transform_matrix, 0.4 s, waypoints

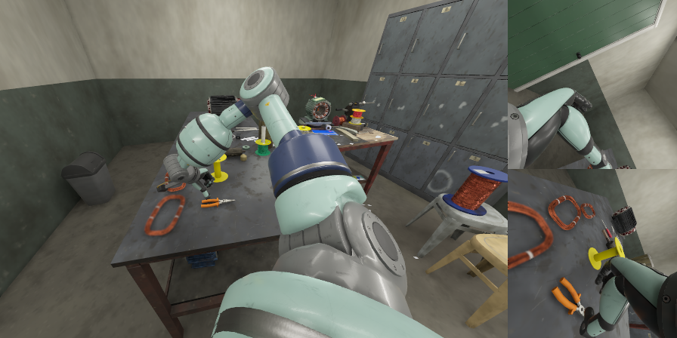R 481 -490 70, -35 -28 -89, 61 -79 1, 31, tips 16 15 107, 16 78 108, 6 43 74, -10 40 66. L 470 67 294, 37 -91 17, -93 -36 11, 96, tips 15 12 123, 21 -106 124, 4 -106 125, -13 -107 122. Camera 87 -80 501, 38 -77 -51, -90 -44 1
right matrix: 0.710 0.611 -0.350 0.481 0.542 -0.792 -0.281 -0.490 -0.449 0.010 -0.893 0.070; gripper: 0.031; thumb: 0.016 0.015 0.107; index: 0.016 0.078 0.108; middle: 0.006 0.043 0.074; ring: -0.010 0.040 0.066
left matrix: 0.035 -0.927 0.373 0.470 0.198 -0.359 -0.912 0.067 0.980 0.105 0.171 0.294; gripper: 0.096; thumb: 0.015 0.012 0.123; index: 0.021 -0.106 0.124; middle: 0.004 -0.106 0.125; ring: -0.013 -0.107 0.122

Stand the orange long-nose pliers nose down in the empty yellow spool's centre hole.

right matrix: 0.663 0.597 -0.451 0.481 0.492 -0.802 -0.338 -0.496 -0.564 0.002 -0.826 -0.003; middle: 0.006 0.044 0.074
left matrix: 0.033 -0.928 0.372 0.470 0.198 -0.359 -0.912 0.066 0.980 0.103 0.172 0.294
